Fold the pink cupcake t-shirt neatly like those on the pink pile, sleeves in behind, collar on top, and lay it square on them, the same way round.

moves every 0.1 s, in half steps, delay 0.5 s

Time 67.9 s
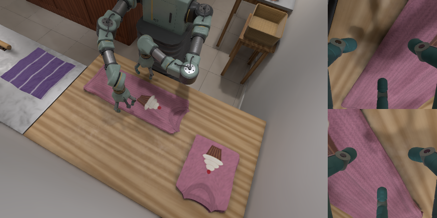C563 R456724369500600500400500494082t500451647i542525647m457524647e438652436 L486725429500600500555500417081t500549646i542476647m458476647e542669388

R502548505 L501548498
R502542505 L501542498
R500534504 L500534500499502502500
R500522504 L499522502
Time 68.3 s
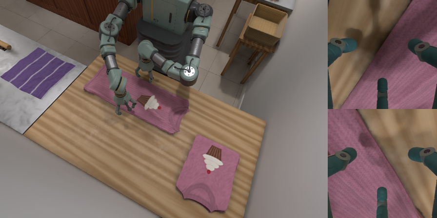C563 R456733368500600500400500494082t500451647i542525647m457524647e440658436 L486733428500600500555500417081t500549646i542476647m458476647e543675389

hold
hold
hold
hold
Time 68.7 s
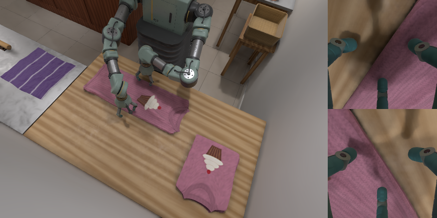C563 R456740369500600500400500494082t500451647i542525647m457524647e442662436 L486740427500600500555500417081t500549646i542476647m458476647e544679390

hold
R502500505502500501500 L499500502
R502504505 L499504502
R502506505 L499508502
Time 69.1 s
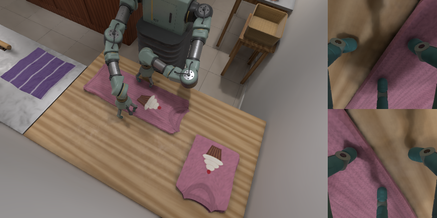C563 R456743368500600500400500494082t500451647i542525647m457524647e443664436 L486743427500600500555500416081t500549646i542476647m458476647e545681390

R499508506 L501510503
R499508506 L501510503501498498500
R499508506 L501508503
hold
Rm500501500
L502504501
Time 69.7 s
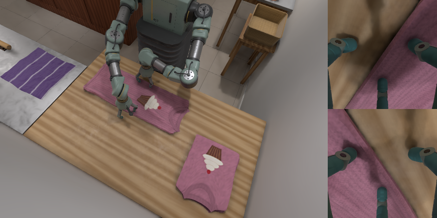C563 R457744368500600501400500494082t500451647i542525647m457524647e445665435 L486744427500600500555500416081t500549646i542476647m458476647e545681390

hold
Lt500501501
Rm499501500
Rt500501500i499499500m501501500 Lt500500501i499500499
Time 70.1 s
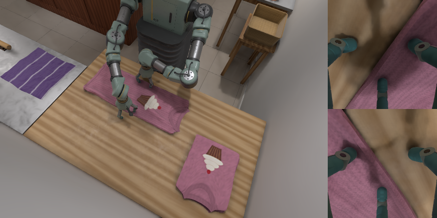C563 R456745369500600501400500494081t500451647i542525647m458524647e445666435 L486745427500600500555500417081t500549646i542476647m458476647e545682391

Rt500505500i496497500m504498500 Lt500495500i496502500m504503500
R501502507 L500504500
R503502508t500505500i496497500m504497500 Li496502500
Rt500505500i495498500m504497500 L498502499t500495500i496502500m504503500
R503502508t500505500i495498500m504497500 L499502497t500495500i496502500
Rt500505500i495498500 Lt500495500i496502500m504503500
R500502509t500505500i495497500m504497501 Lt500495500i496502500
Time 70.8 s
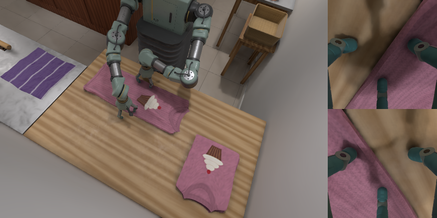C563 R457746369500600501400500494079t500453646i541523647m459524646e446666435 L486745427500600500555500417079t500547647i541477647m459476646e545682391

R500502509t500505500i496497500 L499504497t500495500i496503500m504503501
R502502510t500505500i495497500m504497500 Lt500494500i496503500
Rt500505500i495497500m504497500 L499504497t500494500i495503500
R503502508t500505500i495497500m504497500 L499504497t500494500i495502500m504504500
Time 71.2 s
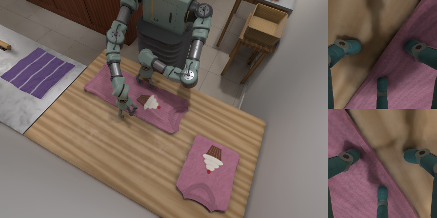C563 R457745369500600501400500494070t500457647i535521647m462523646e444666436 L485745426500600500555500417071t500543647i536479647m461477646e545682391

R503502508t500505500i495497500m504497500 Lt500494500i495502500m504504500
R503502508t500505500i495497500m504497500 L499504497t500494500i495502500
R503502508t500505500i495497500m503497500 Lt500494500i496503500m504504500
Rt500505500i495497500m503497500 L498504499t500494500i496503500
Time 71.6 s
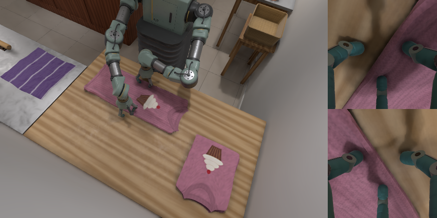C563 R457745370500600501400500494062t500461647i531518647m464522647e443666436 L485745426500600500555500417063t500540647i532482647m464478647e545682391

R500502509t500505500i495497500m503497500 L498504499t500494500i496503500m504504500
R500502509t500505500i495497500m503497500 L499504497t500494500i495503500
R500502509t500505500i495497500m503497500 Lt500494500i495502500m504504500
R503502508t500505500i495497500m503497500 L499504497t500494500i495503500
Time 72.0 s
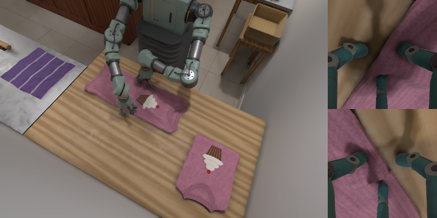C563 R457745370500600501400500494050t500467647i525514647m468520646e442665436 L485745425500600500555500417052t500533647i526484647m467479647e545681391

R503502508t500505500i495497500m503497500 Lt500494500i495503500m503504500
R503502508t500505500i495497500m503497501 L498504499t500494500i495503500m503504500
Rt500505500i495497500m503497501 L498504499t500494500i495503500m503504500
R503502508t500505500i495497499m503497500 L498504499t500494500i495503500m503503501
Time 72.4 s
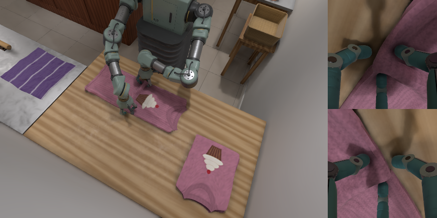C563 R458745371500600501400500494040t500472647i519511647m471518646e441665436 L484745425500600500555500417042t500527647i521488647m471481646e545681390

R503504508t500505500i495497500m504496500 L498504499t500494499i495503499m503503500
R503504508t500505500i495497500m504496500 L498504499t500494499i495503499m504503500
R500504509t500505500i495497500m504496500 Lt500494500i495503500m504504500
R500504509t500505500i494497499m504497500 L499504497
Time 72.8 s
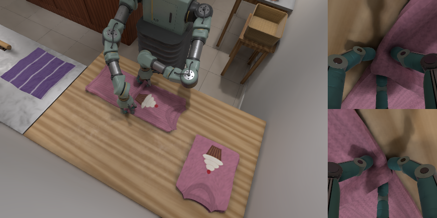C563 R458745372500600501400500494032t500477647i514508647m473517646e440665436 L484745424500600500555500417032t500522647i517490647m474484646e545681390

R502504510t500505500i494496499m504497500 Lt500495500i495503500m504503500
Rt500505500i494496499m504497500 Lt500500499i494504499m504503500
Rt500506500i494496499m504497500 L500504500i494504499m504504500
Rt500506500m504497500 Li493505499m504504500
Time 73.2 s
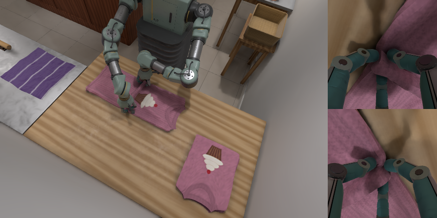C563 R458745372500600501400500494020t500482647i509505647m477514647e440664437 L484745423500600500555500417020t500515647i511494647m478486646e545681390

Rt500501499i497498498m504496500 Li493504499m504504500
Rm505496500 Li494504498m505503499
Rm505496499 Li497502498m505503499
Rt500503499i496496498m502498499 Lt500494497i489507493m508505496
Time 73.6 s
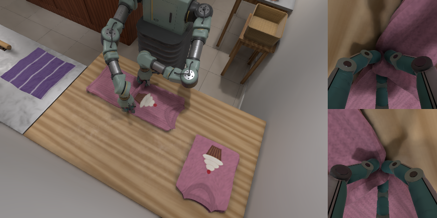C563 R459745373500600501400500494012t500487647i505503648m481512647e439664437 L484745423500600500555500417014t500513647i508495648m481488647e545681390

Rt500513495i484490490m513492493 Lt500485493i478513484m519511489
Rt500521489i474485480m523487485 Lt500478487i469518474m527516481
Rt500526484i469482472m529483479 Lt500477486i469518472m527516480
Lt500478487m526515481
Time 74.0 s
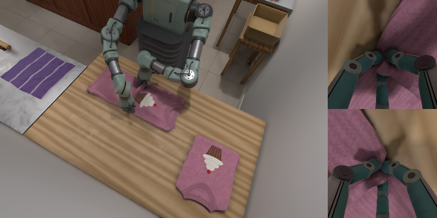C563 R459745373500600500400500494010t500487647i504504648m482511647e439664437 L483745423500600500555500417011t500514647i505497649m483490647e545681390

Rm526485481
hold
hold
R498492504 L501492503
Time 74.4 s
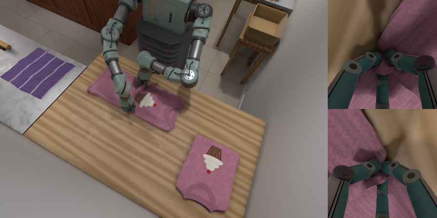C563 R459745373500600501400500494006t500489647i504503648m486508646e439664437 L484745423500600500555500417006t500513646i504497648m486492646e545681390

R499482502 L503480504
R499470502 L503468504
R500460500 L503460504
R500452500 L503454504
R502450501 L505452504
R502448501 L505450504
R502446501 L503448504
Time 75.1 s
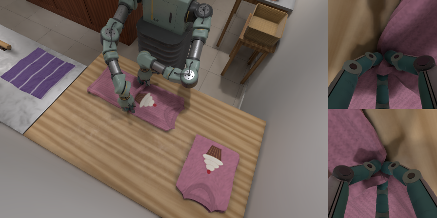C563 R459745373500600501400500494005t500489647i503503648m486508645e438664437 L484745423500600500555500417006t500512646i504497648m487493645e545681390

R502444501 L504446502
R504442502 L504444502
R504442502 L505442503
R504440500 L505440503
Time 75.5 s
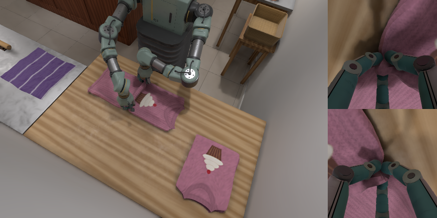C563 R459737372500600500400500494004t500490647i503503648m486507645e437658437 L484737423500600500555500417006t500512646i503497648m487493645e545675389

R504440500 L505440503
R506440501 L506440501
R506442501 L506442501
R506442501 L506442501
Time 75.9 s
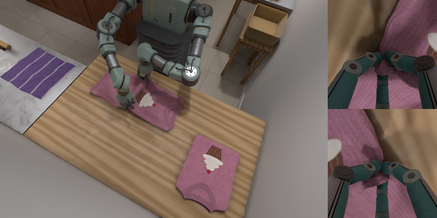C563 R459729372500600500400500494004t500490647i503503648m486507645e436652437 L485729423500600500555500417006t500512646i503497648m487493645e544670387

R506442501 L506444501
R506444501 L506444501
R506446501 L506448501
R506448501 L506450501
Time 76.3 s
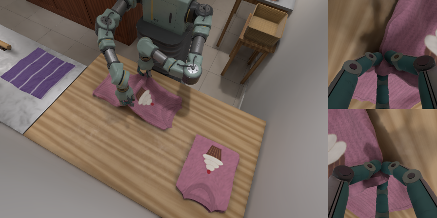C563 R460721371500600501400500494004t500490647i503503648m486507645e437647437 L485721423500600500555500417006t500512646i503497648m487493645e544665386

R507452499 L506452501
R506454501 L506454501
R506460501 L506458501
R505462503 L506464501
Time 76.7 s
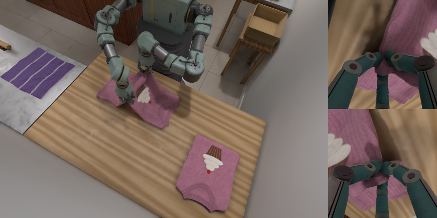C563 R461711371500600501400500494004t500490647i503503648m486507645e438641437 L487711423500600500555500417006t500512646i503497648m487493645e545657385

R503474504 L504474502
hold
hold
R500496504 L499496502
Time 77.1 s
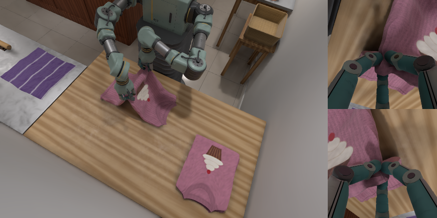C563 R462704370500600501400500494004t500490647i503503648m486507645e440636437 L488704422500600500555500417006t500512646i503497648m487493645e546652385

hold
hold
hold
hold
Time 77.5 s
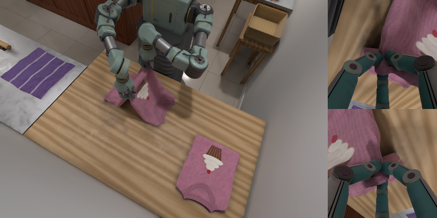C563 R463700370500600501400500494004t500490647i503503648m486507645e440635437 L488700422500600500555500417006t500512646i503497648m487493645e546650385

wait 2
R500486504 L500486504
R499476506 L500476504
R499462506 L501462507
R500458509 L501458507
R500454509500502500500 L501454507500502500500
R498452508 L500452504
R498450508 L502450505
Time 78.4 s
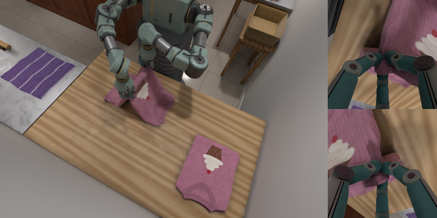C563 R463699370500600501400500494004t500490647i503503648m486507645e441634437 L488699422500600500555500417006t500512646i503497648m487493645e546649385

R498448508500502500500 L502448505498502499500
R498446508 L502446505498502499500
R497444507500504500500 L502444505500504500500
R496442509 L503444504500504500500
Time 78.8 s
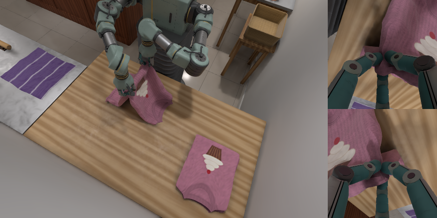C563 R463693370500600501400500495004t500490647i503503648m486507645e441630438 L489693423500600500555500417006t500512646i503497648m487493645e546645385

R496442509500504500500 L504442502500504500500
R496442509500506500500 L506442501500504500500
R496442509500506500500 L504440502500506500500
R494442508500506500500 L506442501500506500500
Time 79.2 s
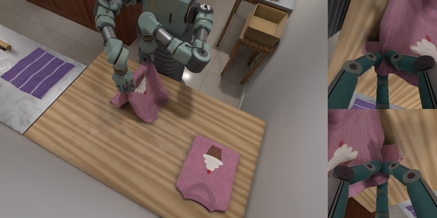C563 R462686371500600501400500495004t500490647i503503648m486507645e442626439 L489686423500600500554500416006t500512646i503497648m487493645e546640386

R494440508500508500500 L506442501500508500500
R493440510498510499500 L511440496498510499500
R493438510498514499500 L515436492499514497500
R490438511497520496500 L525436485497520496500
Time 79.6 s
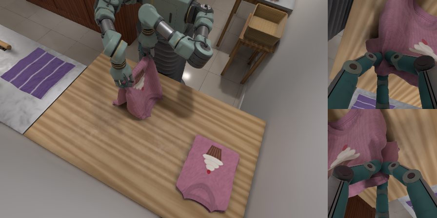C563 R462676371500600501400500498004t500490647i503503648m486507645e444620440 L489676423500600500552500415006t500512646i503497648m487493645e547632387

R489440513497526496500 L531438482497526496500
R490450515497528496500 L535450477497528496500
R490462515497528496500 L535460474497528496500
R491474514497526496500 L532474475495526496500
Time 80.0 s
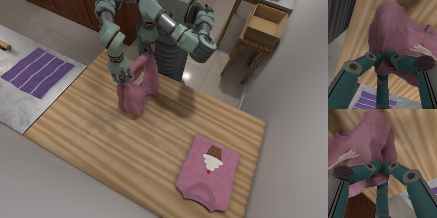C563 R461668372500600501400500502004t500490647i503503648m486507645e446617441 L490668422500600500549500413006t500512646i503497648m487493645e548626388

R491482514497526496500 L527480475495526496500
R492486512497524496500 L526486475495524496500
R492488512496524498500 L523488476497522496500
R492490512496522498500 L521490475496522498500
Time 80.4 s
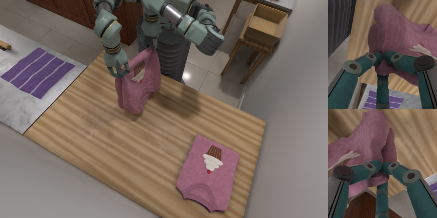C563 R459657373502600499401502516004t500490646i503503648m486508645e447612443 L496658418502600498535498407006t500512646i503497648m486493645e556616391

R495492511496520498500 L520492476496520498500
R495494511496520498500 L518492476496520498500
R496496509496518498500 L518494477496518498500
R496496509496516498500 L515494478496516498500
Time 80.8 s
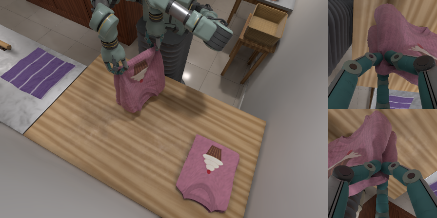C563 R458655374503600497404504529004t500490646i503504648m487508645e445610444 L500655414504600496523495403006t500512646i503496648m486493645e560613392

R496496509497514496500 L513496482496514498500
R498496508499510497500 L508496488498510499500
R499498506498506499500
R499498506
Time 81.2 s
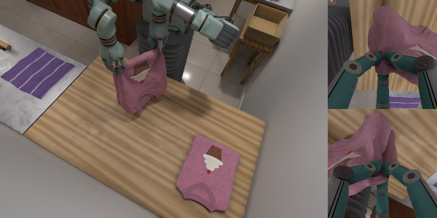C563 R457654375504600495409505541004t500490646i503504648m487508645e441609446 L504654409505600494510494401005t500512646i503496648m486494645e566611393

hold
hold
hold
hold
